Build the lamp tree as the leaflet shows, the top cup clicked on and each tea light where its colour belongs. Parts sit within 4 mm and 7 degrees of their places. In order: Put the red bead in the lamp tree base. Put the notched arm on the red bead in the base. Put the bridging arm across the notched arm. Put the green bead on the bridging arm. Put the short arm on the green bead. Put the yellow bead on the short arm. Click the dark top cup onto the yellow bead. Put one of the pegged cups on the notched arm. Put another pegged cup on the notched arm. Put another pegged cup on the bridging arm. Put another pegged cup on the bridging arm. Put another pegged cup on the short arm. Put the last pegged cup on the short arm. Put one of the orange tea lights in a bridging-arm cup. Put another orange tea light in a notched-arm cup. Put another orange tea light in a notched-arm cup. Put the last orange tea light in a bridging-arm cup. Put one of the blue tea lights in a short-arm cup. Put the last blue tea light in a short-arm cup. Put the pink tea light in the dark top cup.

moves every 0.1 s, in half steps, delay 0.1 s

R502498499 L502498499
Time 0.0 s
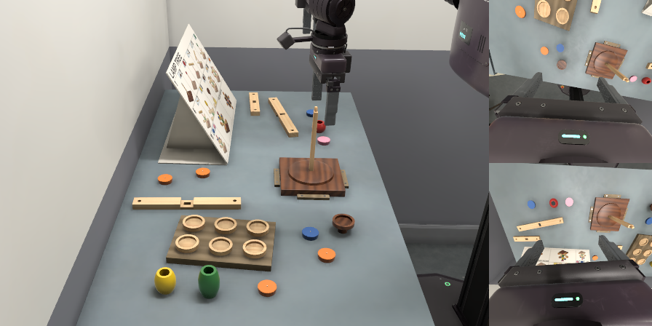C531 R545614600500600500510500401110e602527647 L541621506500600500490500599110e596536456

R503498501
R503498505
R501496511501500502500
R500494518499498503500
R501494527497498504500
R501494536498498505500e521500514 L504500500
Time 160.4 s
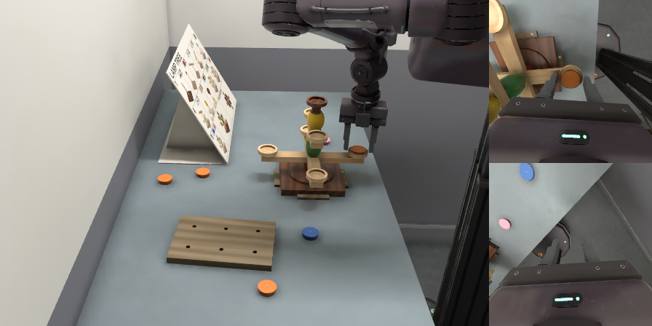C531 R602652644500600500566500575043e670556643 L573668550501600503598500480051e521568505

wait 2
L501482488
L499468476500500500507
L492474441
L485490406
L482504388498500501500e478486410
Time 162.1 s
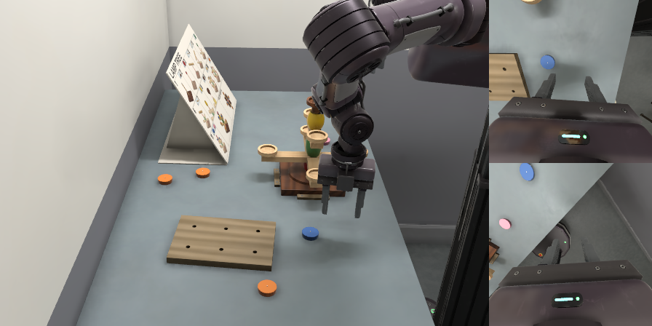C531 R602651644500600500566500575043e671556642 L551673485500600502598500481058e535558427

Re496496505 L426520410e603526433
Re495486507 L418520417498500501500e568522462
Re497490506 L413518419e531510486
L415520427e508504498
L420516434498500501500e496502505
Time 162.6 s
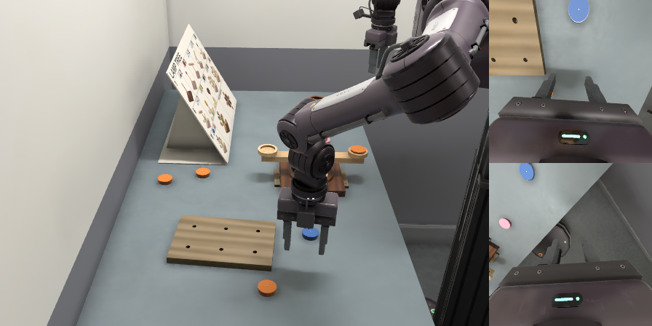C531 R602651644500600500566500575043e670556643 L529678462500600501598500480058e558564409

L432514443e486502507
L446514454e481502510
L461514469e482502509
L479514482e487508509
L492512493
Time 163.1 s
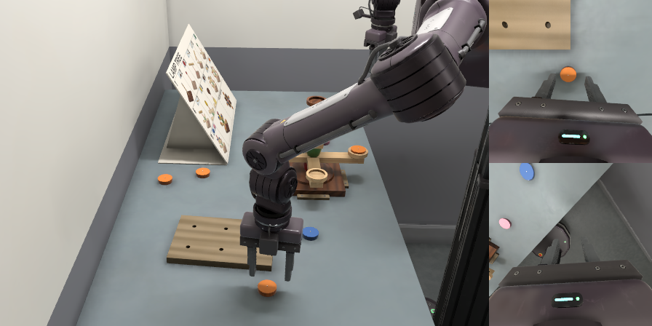C531 R602651644500600500566500575043e670555643 L513683449500600501598500480058e555564411

L501506497498500501500
hold
hold
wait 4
L501500502
hold
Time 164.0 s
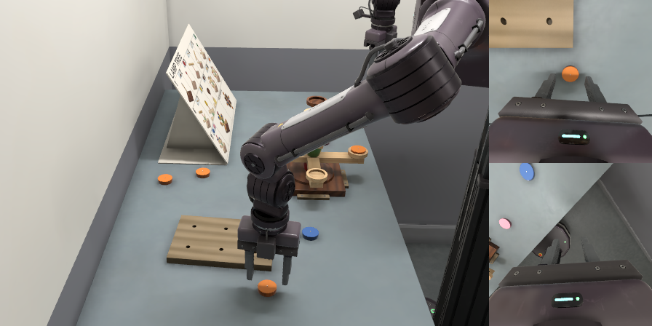C531 R602651644500600500566500575043e670555643 L512684449500600500598500480058e554565412

hold
hold
L503512501
L503526501
L501528502
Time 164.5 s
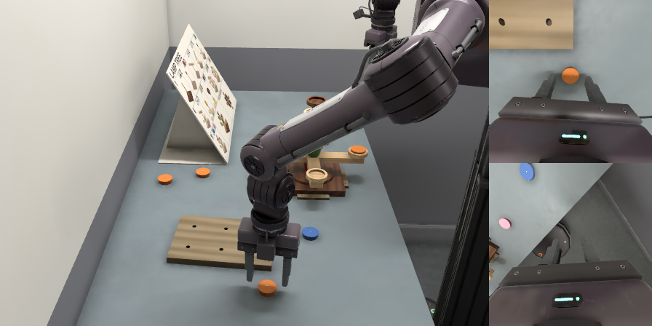C531 R602651644500600500566500575043e670555643 L512686449500600500598500480058e553565412

L500522500500500500476
L502512499
hold
hold
hold
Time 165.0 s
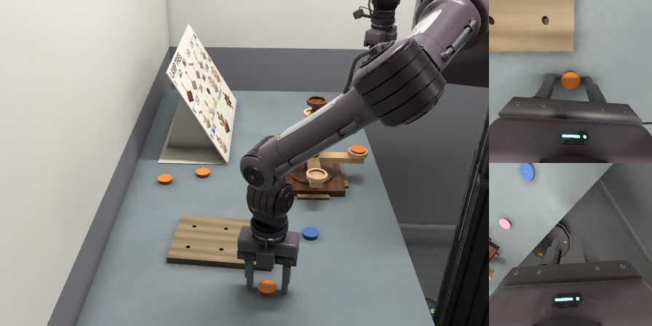C531 R602651644500600500566500575043e670555643 L512690449500600500598500480058e550567414

hold
hold
hold
hold
L502498499500500500495
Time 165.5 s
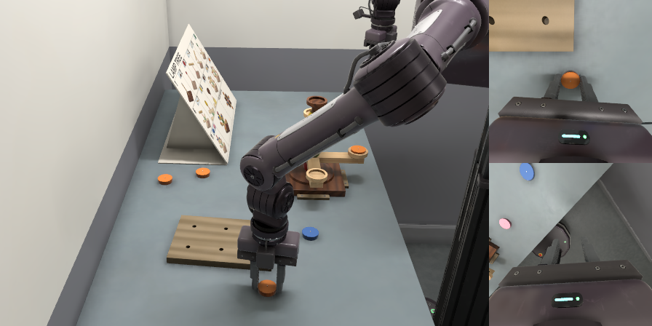C531 R602651644500600500566500575043e670555643 L512690449500600500598500480036e550567414

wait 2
L501496502
L503480505
L508464516501502502500
L521454543500506500500
L535450574500508500500
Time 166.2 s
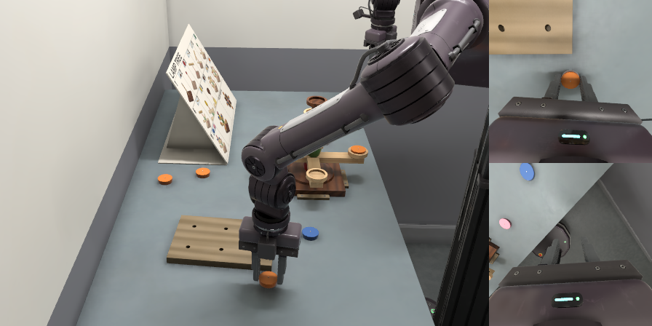C531 R602651644500600500566500575043e670555643 L513685452500600500598500479036e552566413

L539452592500508500500
L543456599500510500500
L545460603500510500500
L545462603500510500500
L544464601499512498500
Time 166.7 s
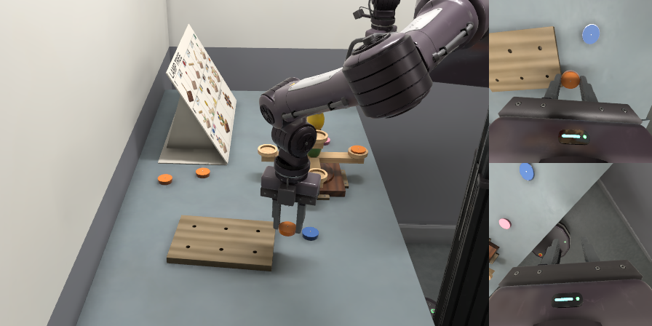C531 R602651644500600500566500575043e670555643 L525673478499600500596501471036e547566416

L544464601501512497500
L545466603502510499500e428504578
L547468602500510500500e426504595
L543472595500510500500e433498601
L538478586500508500500e443486607
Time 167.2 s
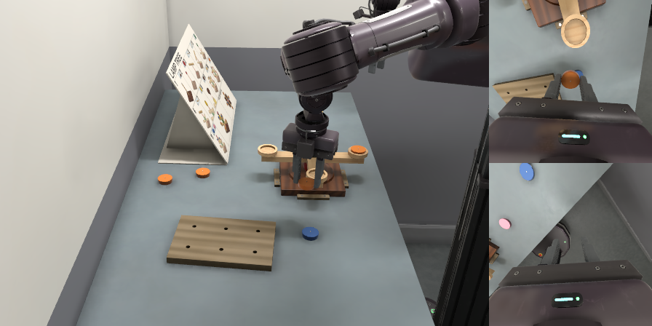C531 R602652644500600500566500575043e670555643 L537663507500600500592500461036e528567436

L532488574500508500500e456490593
L527498556502506499500e475500572
L518506534502504499500
L509512513
L504510503
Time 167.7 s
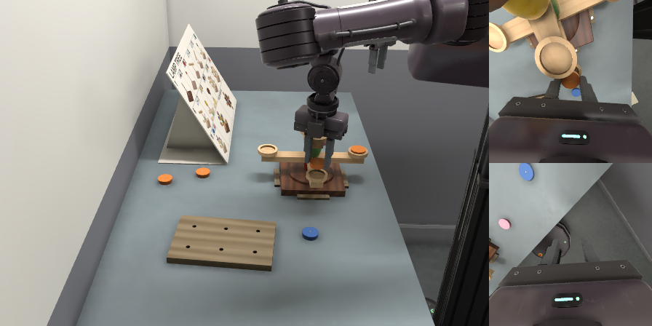C531 R602652644500600500566500575043e670556643 L544662523500600500590500456036e518566458

L502504499
hold
hold
hold
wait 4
L501510497498500501500
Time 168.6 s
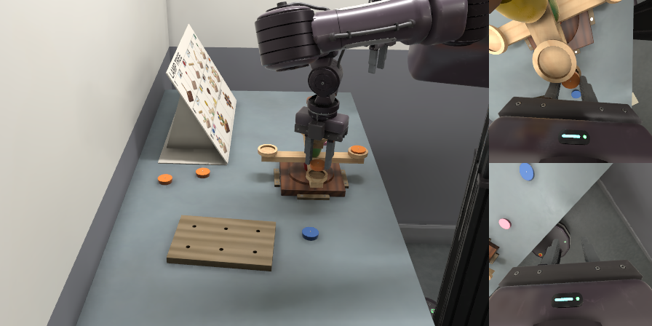C531 R602652644500600500566500575043e670556643 L544663523500600500590500456036e518567460

L500520496497500504500
L501518497
L501510497
L501508497
L501508497
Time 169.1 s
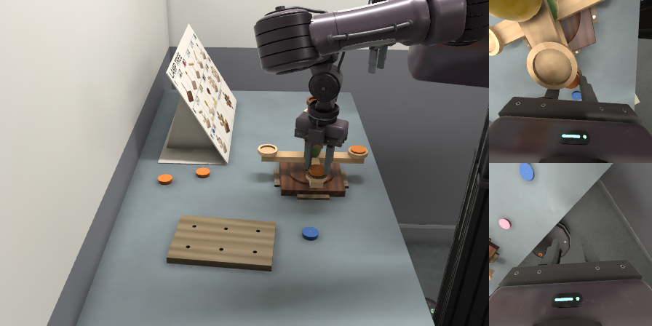C531 R602652644500600500566500575043e670556643 L544667523499600499590501456036e518569461

L501508497
L503506496500500500515
hold
L502500499
hold
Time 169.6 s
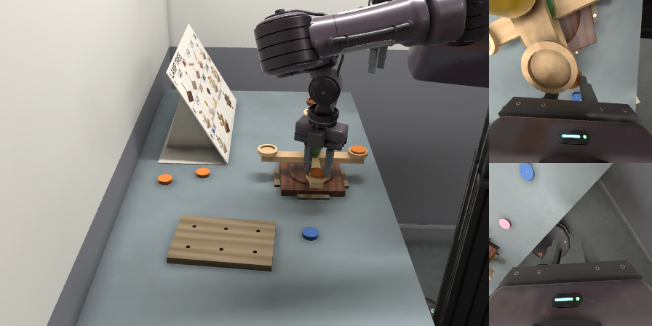C531 R602652644500600500566500575043e670556643 L544669522499600499590500456036e518571461

hold
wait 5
L500500496
hold
hold
hold
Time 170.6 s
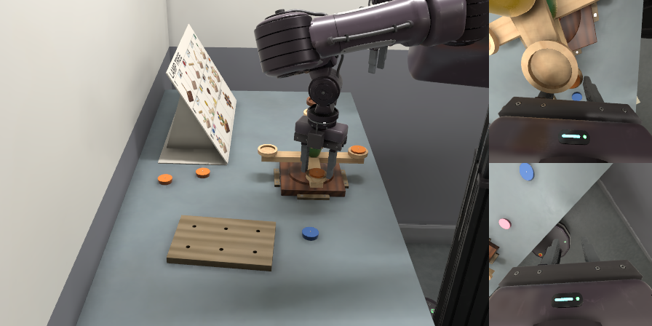C531 R602652644500600500566500575043e670556643 L544669522499600499590500456051e518571461

L495480496
L483462489
L449460472
L415468459
L397478450502500499500
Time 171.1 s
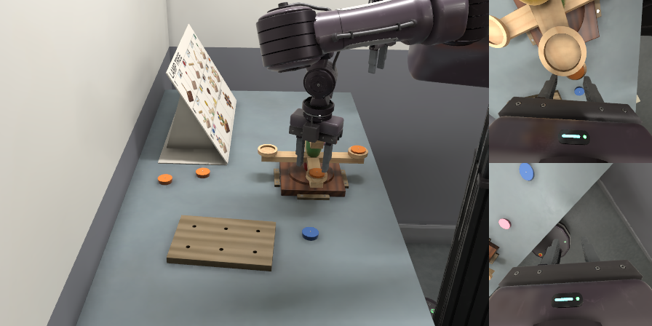C531 R602652644500600500566500575043e670556643 L538663520499600499590501456051e519566456

L393484447e523474445
L398490452502500499500e516476462
L407492456
L422494464
L440496471500500500500
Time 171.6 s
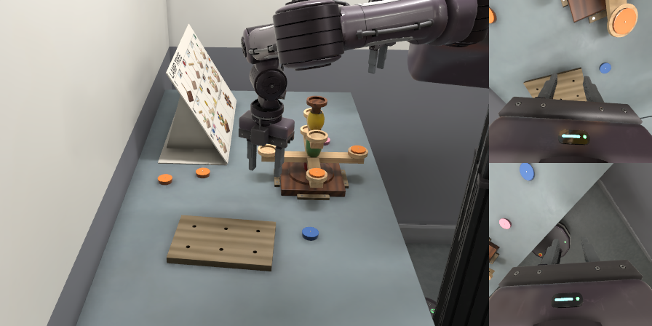C531 R602651644500600500566500575043e670556643 L510659507500600500590500455051e524560442

L458500479
L474502484
L488502490
hold
hold
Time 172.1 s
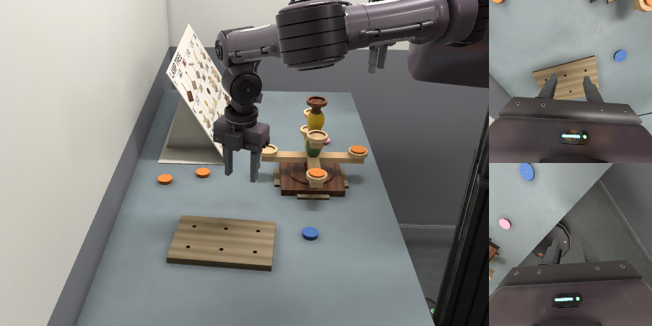C531 R602651644500600500566500575043e671556642 L499659503500600500590500455051e525560440

hold
hold
B500500499
B503501490
B509503473
B515504455
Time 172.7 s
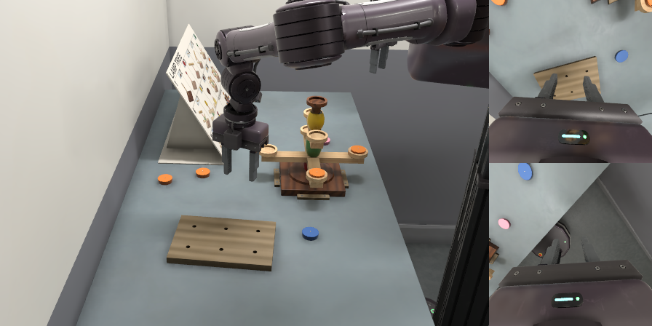C531 R604651644500600500567500574043e671556642 L498659505500600500589500454051e524560441

B518505444
B520506440
B518506444
B514504455
B509502472
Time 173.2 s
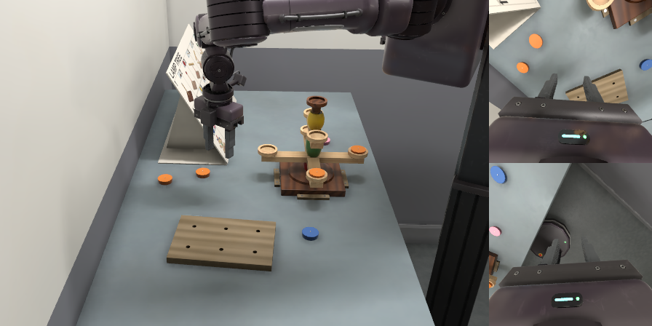C531 R618652647500600500581500558043e683556631 L485659532500600500577500436051e499560464

hold
hold
hold
hold
hold
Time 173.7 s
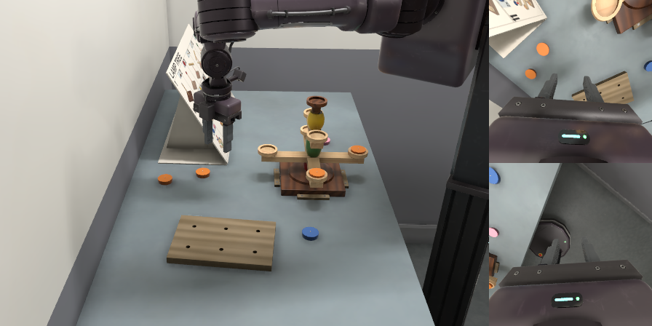C531 R621651647500600500583500556043e687556627 L485659536500600500575500434051e494560470

L498482501500506500507
L499464503500516500500
L497464506500534500500
L494476510500552500500
L492492515500560500500
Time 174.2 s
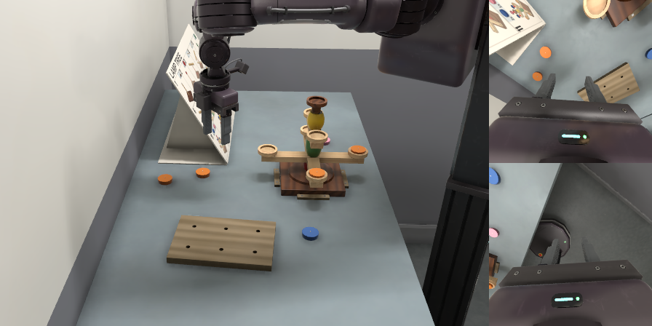C531 R621651647500600500583500556043e686556628 L484653538500600500561500421058e494557470

L490504516500564500500
L490510516500564500500e494492528
L490514515500564500500e495490530
L491518514500566500500
L493520513502566499500
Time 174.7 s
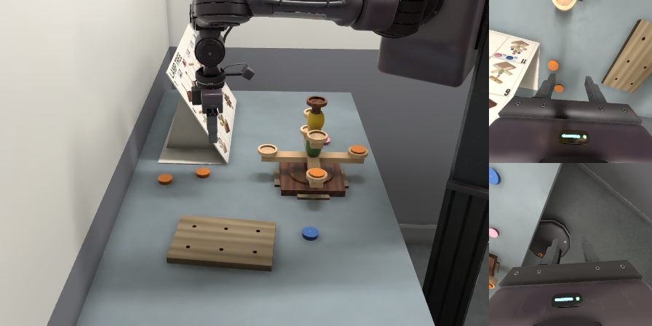C531 R620652647500600500583500556043e686556628 L481655543500600499505499400058e493555476

L492520515502564499500
L490524515500564500500
L491526514500564500500
L492524515501564502500
L492524515501566502500e499494537
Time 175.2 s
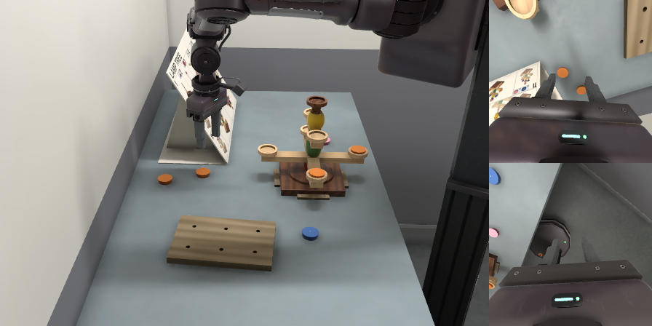C531 R620652647500600500583500556043e686556627 L479662547500600499446500416058e492556484

L490526515502566499500
L490526515502564499500
L492530515500564500500e500516534
L492532515500566500500e500526530
L491532514501564502500
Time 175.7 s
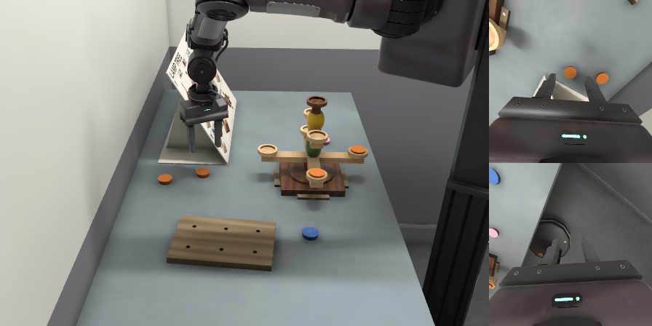C531 R621651647500600500583500556043e686556627 L476670552500600499407500463058e492556493

L491532514501560502500e501526527
L493532513500554500500e502526530
L495536507500546500500e503526528
L495536507502536499500e506526520
L497532504502520499500e504532512
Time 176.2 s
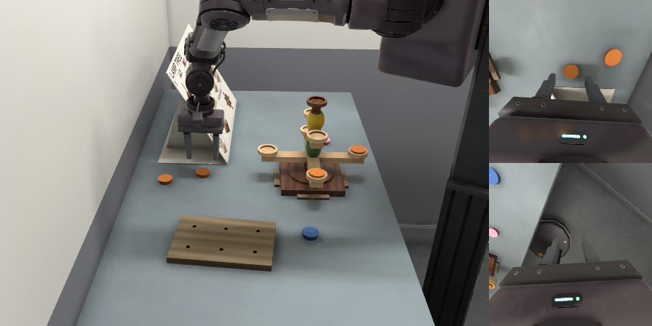C531 R621652647500600500583500556043e686556627 L474679556500600500401500513058e492563500

L500524500501508502500e503528505
L501514497e503512505
L501502497500500500500e502502508
L501498497e502500504
Le501504502
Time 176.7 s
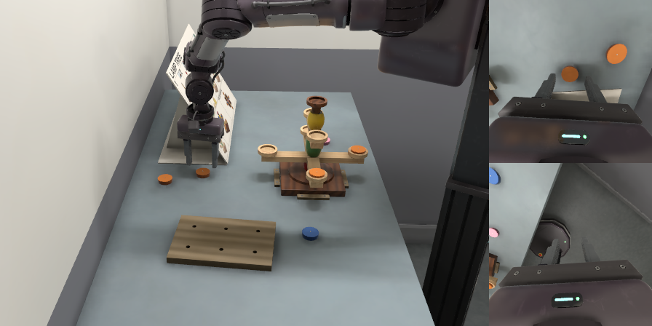C531 R621651647500600500583500556043e686555627 L473684557500600500402500519058e493567502

hold
hold
hold
hold
L502514495
L503526494
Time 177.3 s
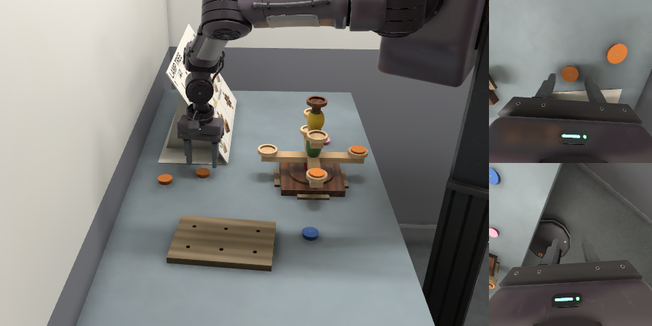C531 R621651647500600500583500556043e686556627 L473684557500600500402500519058e493568501

L503528494
L501520497503500501476
L501510497
L501502497500500500500
hold
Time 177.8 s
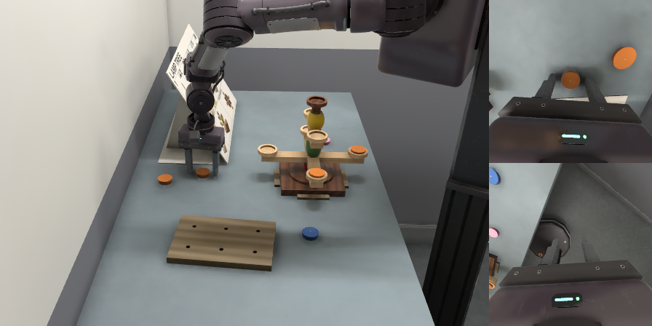C531 R620651647500600500583500556043e686556627 L474690556500600500402500519058e494571502

hold
hold
L501496497500500500496
L501478497
L501452497
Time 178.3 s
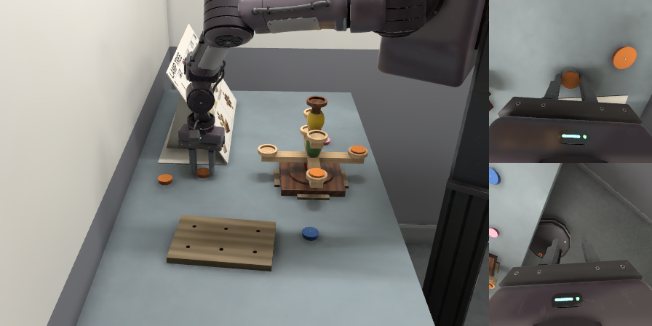C531 R621652647500600500583500556043e686556627 L474689556500600500402500520036e494571502

L503420501
L505396502
L512384510500502500500
L519386519
L536410538499504498500
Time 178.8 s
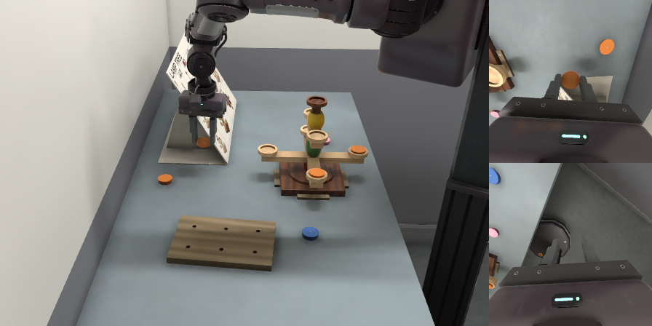C531 R621651647500600500583500556043e686556627 L475664558499600501402499520036e492558496

L555436557499508498500
L575452569500510500500
L586458570500510500500
L593460562500510500500e517478559
L599458552500512500500
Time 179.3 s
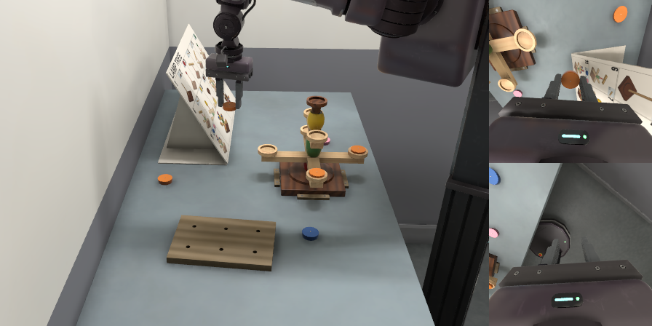C531 R621652647500600500583500556043e686556628 L494648575500600500404500528036e494550505

L606456539500512500500
L611456526502512499500
L613458513502510499500e525462539
L612460502499510498500e528458540
L608466491499510498500e520476530
